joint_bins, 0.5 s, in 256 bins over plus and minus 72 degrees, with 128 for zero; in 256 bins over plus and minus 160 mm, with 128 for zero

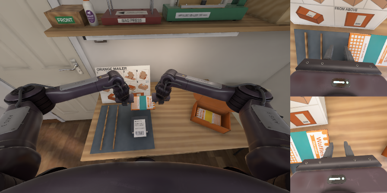R joints 75 30 -88 92 -75 -29 145, 541 -98 127, 31 -1 -95, 4 -100 2, 35. L joints 75 35 -90 96 -75 -29 150, 529 132 127, 31 3 -95, 5 -100 -1, 35. Torso joints 801. Base. Head 0 52. Camera 133 2 705, 62 0 -79, 0 -100 0

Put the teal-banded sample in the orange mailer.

128 128 128 128 128 128 128 85 128 128 128 128 128 128 128 85 128 130 118 125 128 128
